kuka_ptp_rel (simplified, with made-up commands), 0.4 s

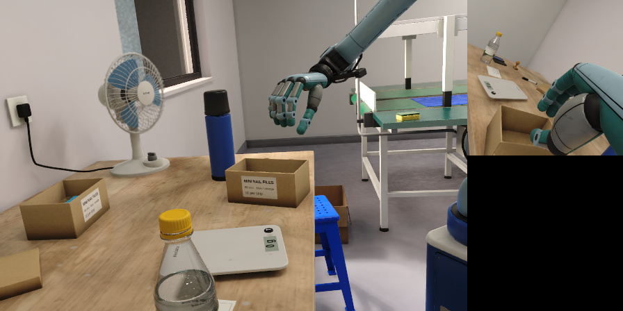R joints -14 -31 61 96 70 83 -122, 547 306 890, -24 49 -84, -24 81 54, 30, tips 18 32 148, 25 80 149, 5 80 150, -15 80 145, -33 83 130. Camera -254 818 1062, 89 -38 -24, -42 -90 -10

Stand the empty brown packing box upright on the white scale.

PTP_REL {A1 -4.92, A2 1.98, A3 0.57, A4 -4.83, A5 -6.72, A6 -1.86, A7 -8.60}
GRIP(30.1)
